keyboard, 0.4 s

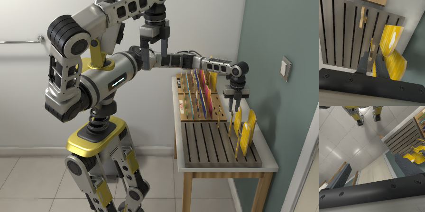R -16 369 874, 0 100 0, 48 0 88, 110. L 348 737 1127, 0 100 0, 100 0 0, 19. Base. Camera 927, -1 54 84, 100 1 0

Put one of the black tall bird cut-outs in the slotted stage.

L> d1 f7
